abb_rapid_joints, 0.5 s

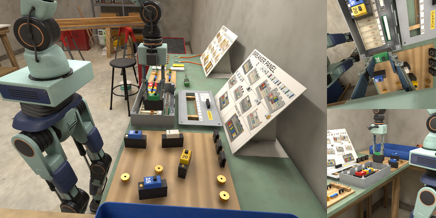R joints -17 19 -9 125 5 36 86, 409 58 146, 0 0 -100, 99 15 0, 43. Torso joints 451. Base. Camera 580 -583 486, -17 83 -53, 98 21 1
MoveAbsJ [-16.7,19.2,-8.9,125.2,4.6,35.8,86.1], vmax, fine, tool0;
g_MoveTo 42.6;
Set_torso [451.5];
Set_base [0.0,0.0,0.0];

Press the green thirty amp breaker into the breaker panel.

MoveAbsJ [-31.9,20.9,-5.8,127.9,4.2,31.4,104.4], vmax, fine, tool0;
g_MoveTo 32.9;
